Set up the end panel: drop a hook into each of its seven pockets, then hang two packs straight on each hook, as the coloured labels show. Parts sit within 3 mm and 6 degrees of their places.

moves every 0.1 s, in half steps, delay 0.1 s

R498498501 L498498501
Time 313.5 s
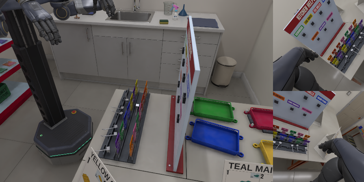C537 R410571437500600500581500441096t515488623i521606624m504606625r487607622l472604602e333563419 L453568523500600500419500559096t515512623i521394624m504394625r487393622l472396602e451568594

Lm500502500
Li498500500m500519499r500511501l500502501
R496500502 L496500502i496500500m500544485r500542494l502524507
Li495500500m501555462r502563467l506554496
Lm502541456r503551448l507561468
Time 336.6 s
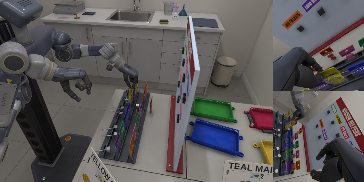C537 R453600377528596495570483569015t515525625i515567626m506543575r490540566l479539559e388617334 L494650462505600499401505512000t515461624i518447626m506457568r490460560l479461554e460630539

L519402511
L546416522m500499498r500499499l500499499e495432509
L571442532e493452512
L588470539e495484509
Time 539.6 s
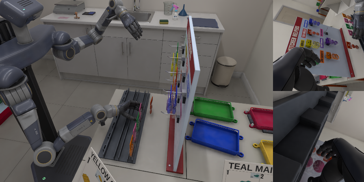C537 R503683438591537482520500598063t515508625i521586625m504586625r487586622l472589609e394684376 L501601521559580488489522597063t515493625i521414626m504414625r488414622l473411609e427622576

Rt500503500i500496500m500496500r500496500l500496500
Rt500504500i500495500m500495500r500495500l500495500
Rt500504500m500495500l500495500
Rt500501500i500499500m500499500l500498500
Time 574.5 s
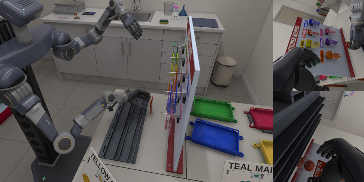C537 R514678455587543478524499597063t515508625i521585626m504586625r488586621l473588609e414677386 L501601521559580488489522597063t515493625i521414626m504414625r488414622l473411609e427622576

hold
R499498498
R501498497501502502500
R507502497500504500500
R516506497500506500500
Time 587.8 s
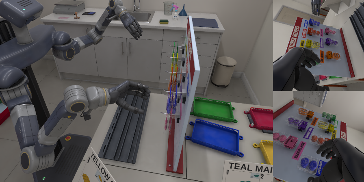C537 R503610376590537479526492596062t515508624i521585625m503585625r487586621l472589609e407651349 L501601521559580488489522597063t515493625i521414626m504414625r488414622l473411609e427622576

R427476464521510530500
R427478464520508528500
R427478464520508528500
R427476464520510528500e472458474
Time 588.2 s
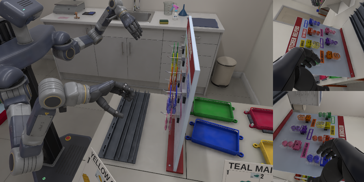C537 R489607370580556480534485593062t515508624i521585625m503585625r487586621l472589609e402644343 L501601521559580488489522597063t515493625i521414626m504414625r488414622l473411609e427622576

R430478465520510528500e470458475
R436482469519508524500
R445484473517506521500
R459486480512506516500
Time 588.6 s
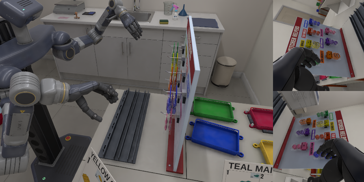C537 R472603362565575485545478587062t515508624i521585625m503585625r487586621l472589609e396636338 L501601521559580488489522597063t515493625i521414626m504414625r488414622l473411609e427622576

R472490487508504512500
R486496494
R495498498
hold
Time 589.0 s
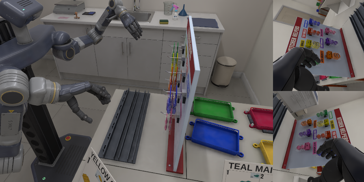C537 R467601359559580488548477585062t515508624i521585625m503585625r487586621l472589609e394633337 L501601521559580488489522597063t515493625i521414626m504414625r488414622l473411609e427622576

hold
hold
hold
hold
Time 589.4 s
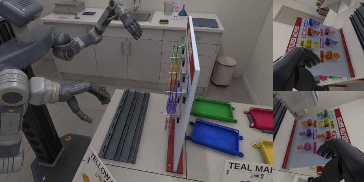C537 R467601359559580488548477585062t515508624i521585625m503585625r487586621l472589609e394633337 L501601521559580488489522597063t515493625i521414626m504414625r488414622l473411609e427622576

hold
hold
hold
hold
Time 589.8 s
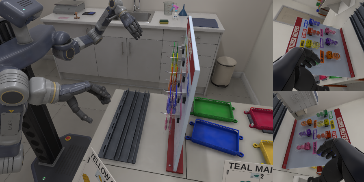C537 R467601359559580488548477585062t515508624i521585625m503585625r487586621l472589609e394633337 L501601521559580488489522597063t515493625i521414626m504414625r488414622l473411609e427622576

done
